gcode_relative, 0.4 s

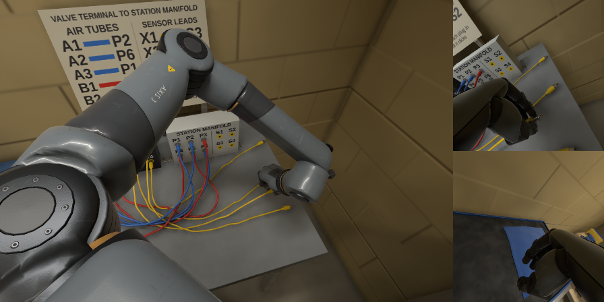R 348 -452 316, -1 1 -100, 3 -100 -1, 23, tips 17 27 123, 25 66 124, 6 66 125, -13 40 67. L 503 137 62, 8 -3 -100, -43 -90 0, 8, tips 16 -34 123, 24 -57 125, 6 -59 124, -14 -42 57. Base. Head 35 48. Camera 115 45 650, 55 38 -74, 57 -82 0

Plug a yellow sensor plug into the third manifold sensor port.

T1 G91 G1 X0.0 Y0.0 Z0.0 A0.0 B0.0 C0.0 S22.4
T2 G91 G1 X-3.3 Y25.3 Z26.3 A1.0 B0.4 C15.2 S0.0
